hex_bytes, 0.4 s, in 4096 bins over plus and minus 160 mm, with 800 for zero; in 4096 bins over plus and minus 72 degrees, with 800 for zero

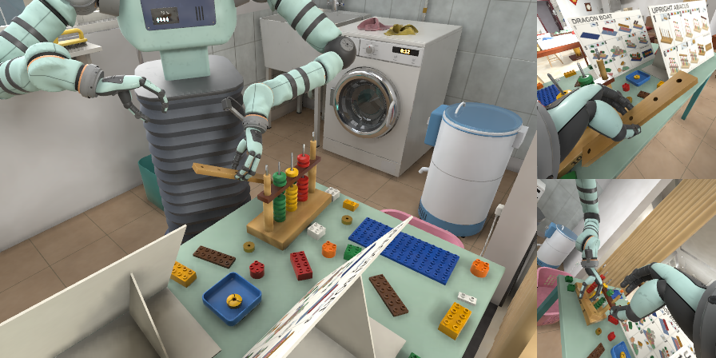R -252 299 717, 47 88 8, 88 -47 3, 36, tips 13 15 104, 20 64 105, 5 64 105. L -91 477 751, -54 80 -26, -48 -5 88, 24, tips 12 -20 104, 20 -57 105, 5 -57 105. Base. Camera 1320, -1 55 83, 100 3 0

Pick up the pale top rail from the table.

8BA9FB98970186F6CD8E080080080080080080080080080089F8966777869998D6E2E800800800800800800800800800800800800
